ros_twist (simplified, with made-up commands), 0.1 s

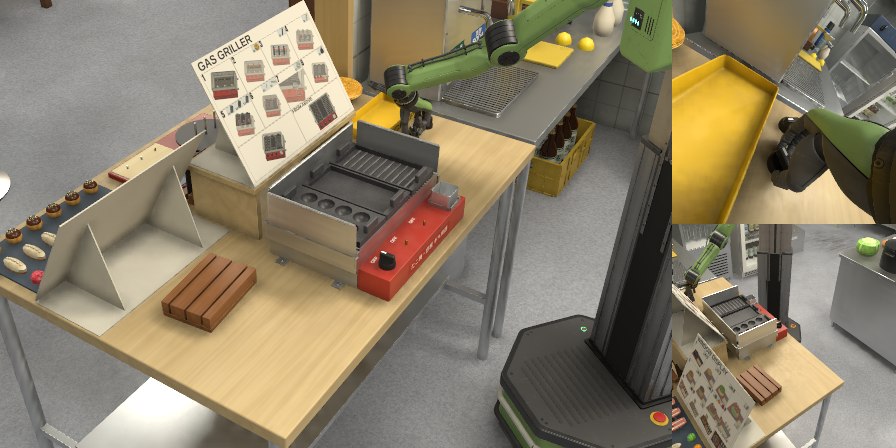R 379 -522 839, 3 2 -100, -87 -49 -3, 29, tips 15 25 124, 23 69 125, 6 69 125, -10 41 63. Base. Camera 1235 1281 2008, -27 -76 -60, -94 33 0

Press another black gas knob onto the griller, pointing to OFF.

twist: {linear: {x: -0.001, y: 0.000, z: 0.023}, angular: {x: 0.00, y: 0.00, z: 0.00}}
gripper: {position: 0.014}
thumb: {thumb_x: 0.000, thumb_y: 0.000, thumb_z: 0.000}
index: {index_x: 0.000, index_y: 0.000, index_z: 0.000}
middle: {middle_x: 0.000, middle_y: 0.000, middle_z: 0.000}
ring: {ring_x: 0.000, ring_y: 0.000, ring_z: 0.000}
cmd_vel: {linear: {x: 0.000, y: 0.000}, angular: {z: 0.00}}
